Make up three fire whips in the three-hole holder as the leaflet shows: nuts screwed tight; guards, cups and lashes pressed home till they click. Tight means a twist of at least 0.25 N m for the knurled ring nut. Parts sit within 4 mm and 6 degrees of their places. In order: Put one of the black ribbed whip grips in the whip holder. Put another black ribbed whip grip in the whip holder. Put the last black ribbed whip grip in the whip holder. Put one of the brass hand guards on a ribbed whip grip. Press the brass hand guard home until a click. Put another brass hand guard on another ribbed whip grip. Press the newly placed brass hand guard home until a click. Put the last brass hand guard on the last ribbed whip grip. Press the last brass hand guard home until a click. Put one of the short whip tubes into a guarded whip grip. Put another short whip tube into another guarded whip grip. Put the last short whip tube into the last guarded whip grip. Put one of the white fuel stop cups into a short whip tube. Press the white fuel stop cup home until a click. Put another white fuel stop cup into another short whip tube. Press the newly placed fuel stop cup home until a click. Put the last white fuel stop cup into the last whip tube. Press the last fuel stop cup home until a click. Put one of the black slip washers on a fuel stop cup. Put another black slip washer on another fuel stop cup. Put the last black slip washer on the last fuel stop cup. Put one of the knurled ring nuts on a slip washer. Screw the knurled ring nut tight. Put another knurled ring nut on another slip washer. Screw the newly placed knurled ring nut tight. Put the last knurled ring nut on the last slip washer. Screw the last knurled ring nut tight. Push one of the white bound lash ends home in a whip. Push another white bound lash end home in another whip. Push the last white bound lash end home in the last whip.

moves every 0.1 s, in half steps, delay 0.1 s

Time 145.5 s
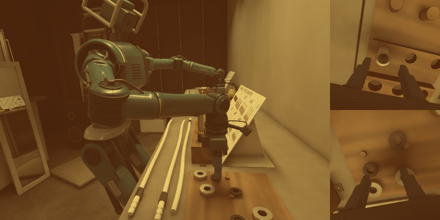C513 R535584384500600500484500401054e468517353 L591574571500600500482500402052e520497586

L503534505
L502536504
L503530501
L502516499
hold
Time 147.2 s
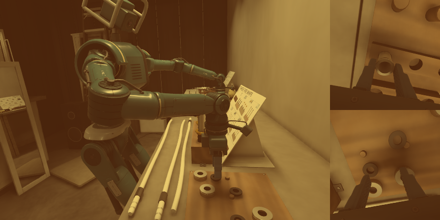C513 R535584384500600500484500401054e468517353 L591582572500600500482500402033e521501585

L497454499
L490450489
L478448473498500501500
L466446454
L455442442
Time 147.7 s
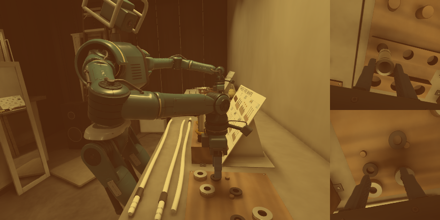C513 R535584384500600500484500401054e468517353 L589569569501600500482500402034e518495588

L449440434
L448440432e484472512
L448442432499500503500e493470504
L448442432
L447442430
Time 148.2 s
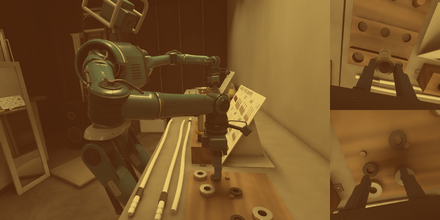C513 R535584384500600500484500401054e468518353 L576552552501600500482500402033e512487593

L447442430
L447444430
L447444430501500502500
L447446428
L448448427
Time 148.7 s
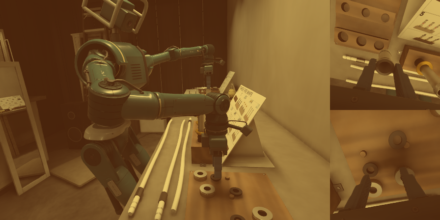C513 R535584384500600500484500401054e468518353 L561536532501600500482500402033e513481591

L448450427e516462470
L446452427
L444460423
L443472421
L449486429
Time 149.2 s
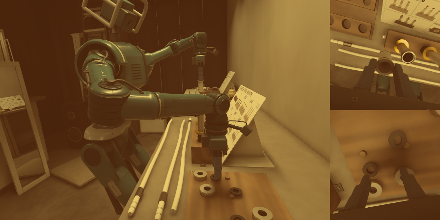C513 R535584384500600500484500401054e468518353 L546523512501600500482500402032e518472582

L459500444
L474506466
L491504487
hold
hold
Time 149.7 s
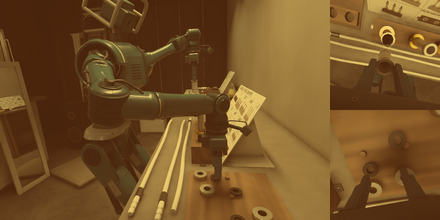C513 R535584384500600500484500401054e468518353 L537522499500600500482500402032e522468574

L513502498
L527504496
L533508495
L534512497
L523514497
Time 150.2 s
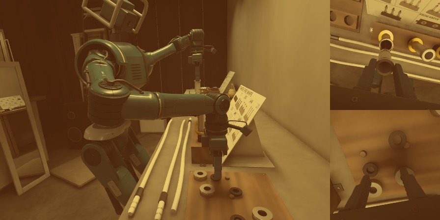C513 R535584384500600500484500401054e468518353 L542522498500600500482500402032e524469572

L513516498e502498495
L504518500502500499500e502498495
L502520499
L500532500
L500540500
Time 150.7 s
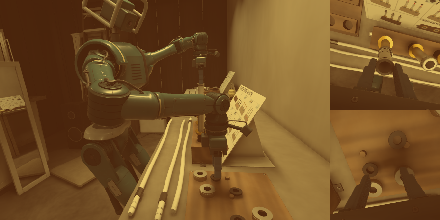C513 R535584384500600500484500401054e468518353 L545527498500600500482500402032e525470571

L500548500
L501550502
L500540500
L500522500
L500508500
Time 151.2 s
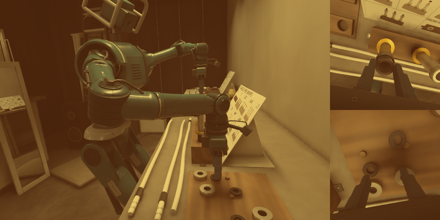C513 R535584384500600500484500401054e468518353 L545539498500600500482500402032e527476571

L500502500
hold
hold
L500504500
L500508500
hold
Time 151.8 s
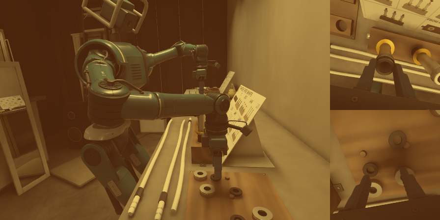C513 R535584384500600500484500401054e468518353 L545541498500600500482500402032e527477571

L500502500
hold
hold
L500502500500500500510
L500502500500500500507
hold
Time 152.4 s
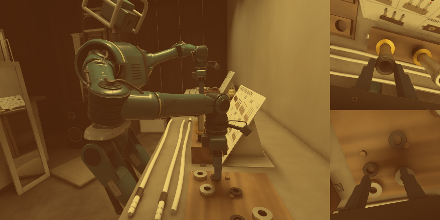C513 R535584384500600500484500401054e468518353 L545542498500600500482500402040e527477571

hold
L498498501
L498494501
L497492499
hold
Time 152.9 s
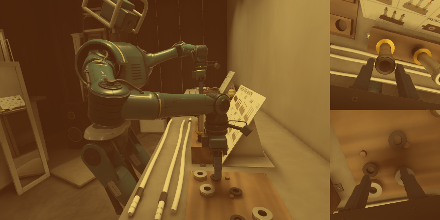C513 R535584384500600500484500401054e468518353 L545541498500600500482500402039e527477571

hold
hold
L502500499500500500474
hold
L500502500
hold
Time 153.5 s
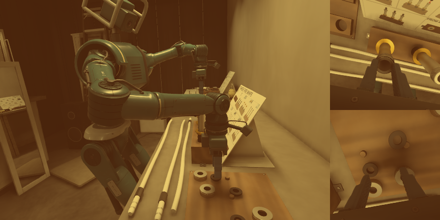C513 R535584384500600500484500401054e468518353 L545541498500600500482500402017e527477571

hold
hold
L500502500
L500504500
L500508500
L500510500
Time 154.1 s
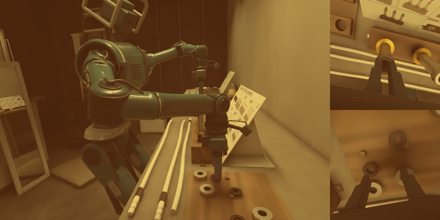C513 R535584384500600500484500401054e468518353 L545541498500600500482500402013e527477571

L500510500
hold
L501510502
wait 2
L500508500
L499506498
L500504496
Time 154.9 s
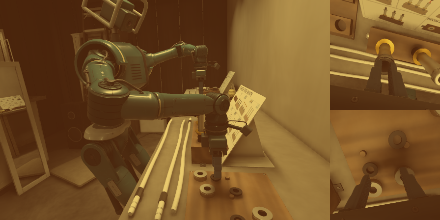C513 R535584384500600500484500401054e468518353 L545541497500600500482500402013e527477571

L502504490
L502506490
L502506490
hold
L499506498
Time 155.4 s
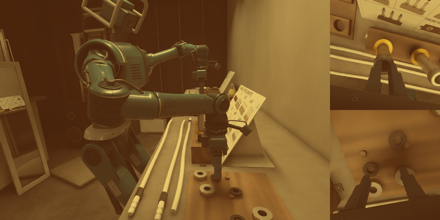C513 R535584384500600500484500401054e468518353 L545541496500600501482501402014e528477569

L498506505
L498506510
L498506510
L499508507
L500508504
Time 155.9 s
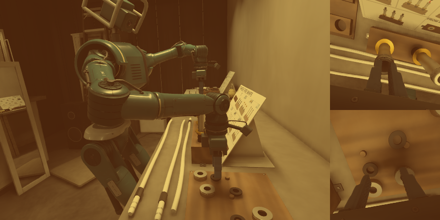C513 R535584384500600500484500401054e468518353 L545541497500600500482500402013e528477570

L499510503
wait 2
L501508502
L500506504
L500504509
L499506512
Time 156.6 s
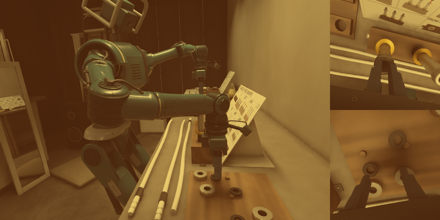C513 R535584384500600500484500401054e468518353 L545541498500600500482500402013e527477571

L500506513
L500506513
hold
L500506504
L499506498
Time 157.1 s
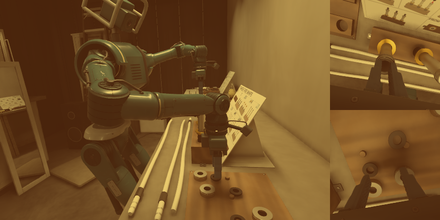C513 R535584384500600500484500401054e468518353 L545541499500600499482499402014e526478573

L499506494
L500508491
L501508493
L501510497
hold
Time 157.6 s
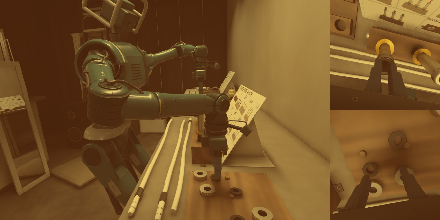C513 R535584384500600500484500401054e468518353 L545541498500600499482500402013e527477571

hold
L499518503e501500497
L499524503
L499528503
L500532504
hold
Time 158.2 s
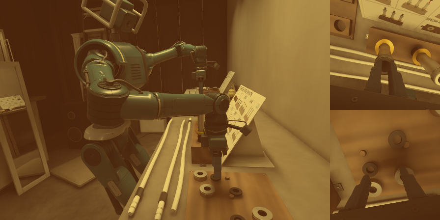C513 R535584384500600500484500401054e468518353 L545542497501600499482499402014e527477571

hold
L500526504
L500518504
L500514504
L499510503
hold
L501508502
hold
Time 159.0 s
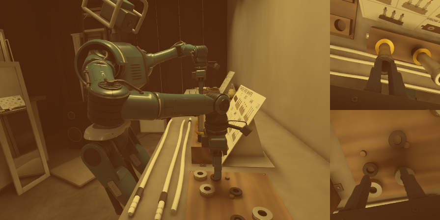C513 R535584384500600500484500401054e468518353 L545542497500600499482499402014e527477571

hold
L499500503500500500540
L499490503502502499540
L503484501501510493540
L504482503497518486540
L506482513496524482540
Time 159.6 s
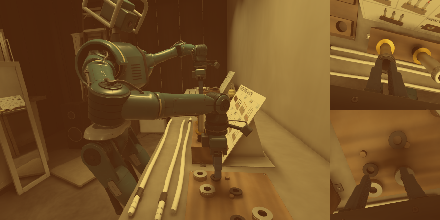C513 R535584384500600500484500401054e468518353 L545540498502600500479500402013e527476572

L507484523493528481540
L509484536491528482532
L510486547491528482500
L511490553491528482500
L511492555489528483500
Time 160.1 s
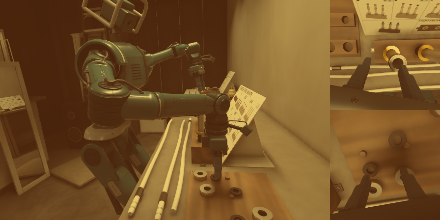C513 R535584384500600500484500401054e468518353 L547535506519598490455500411055e518478585

L511494559489528483500
L511496564488528484500
L511498566486528485500
L510500564487526487500
L509502554489522487500
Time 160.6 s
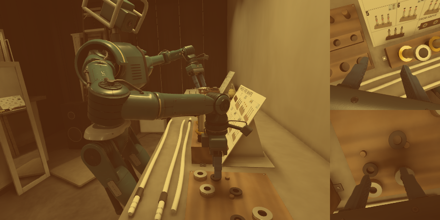C513 R535584384500600500484500401054e468518353 L550533523529592473433500426060e497488604

L506500539491516491500
L504500522496508496500
hold
hold
hold
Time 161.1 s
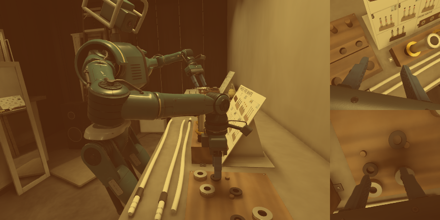C513 R535584384500600500484500401054e468518353 L552533532532587463424500435060e485493609

B499499501
B496496508
B489488520
B482480534
B477474545
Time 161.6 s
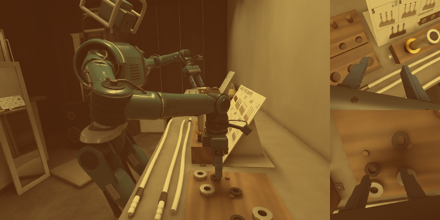C513 R536584386500600500488500401054e469518352 L546534534533588465427500432060e479493609

B475470552
B474468553
B475470551
B478475544
B484482533
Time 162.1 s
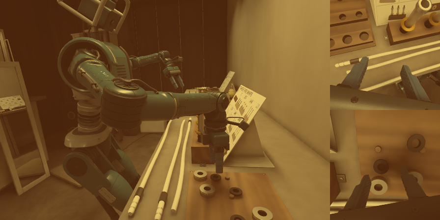C513 R537584391500600500508500400054e478518346 L518533539539588472442500419060e439493600

B491489519
hold
hold
hold
hold
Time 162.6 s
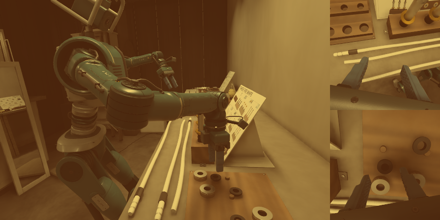C513 R537584393500600500512500401054e481518344 L512534540541588474446500416060e426493595

hold
hold
hold
R500526500
R500550500
R500554500
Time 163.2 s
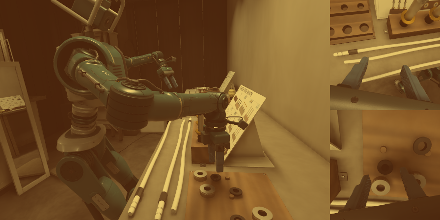C513 R537586393500600500512500401054e481518344 L511533539541588474446500416060e426493595

R500544500
R500524500
hold
hold
hold
R500500500500500500460
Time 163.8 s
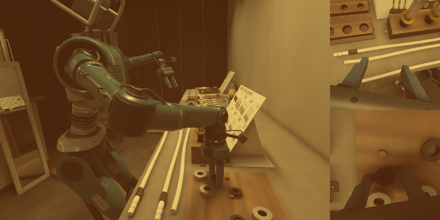C513 R537596393500600500513500401054e482522346 L511533539541588474446500416060e426493595

R500500500500500500460
R500500500500500500460
R500500500500500500460
R500500500500500500463
hold
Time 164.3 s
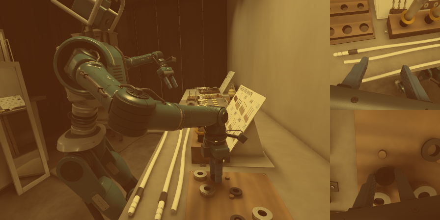C513 R537596393500600500513500401034e482522346 L511533539541588474446500416060e426493595

R500494500
R500482500
R496464509501500497500
R488448521501500493500
R479436535500500491500
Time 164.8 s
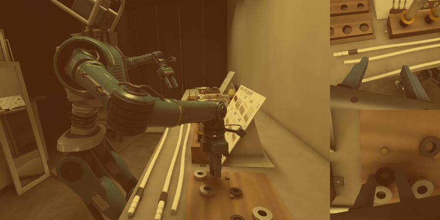C513 R536590394502600501513500401034e481520345 L511533539541588474446500416060e426493595

R469430551501500493500
R465430564502500495500
R463434570500500496500
R463440574500500496500
R467442577
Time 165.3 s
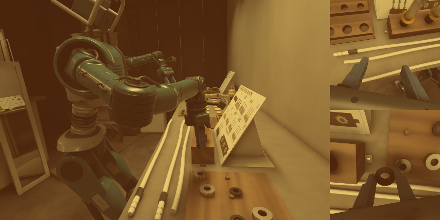C513 R528571411509600501512500401034e483517345 L511533539541588474446500416060e426493595

R468446580501500497500
R471450586501500497500e555496557
R477452588501500497500
R483454591501500497500
R489460595501500497500e560476584
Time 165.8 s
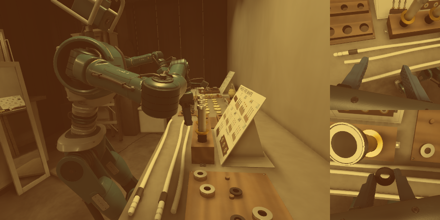C513 R520557434512599502512500401034e497517359 L511533539541588474446500416060e426493595

R494464597e558452585
R503466597501500497500e549450590
R512466597e538466595
R521470597501500497500e530460592
R529472595e522452590
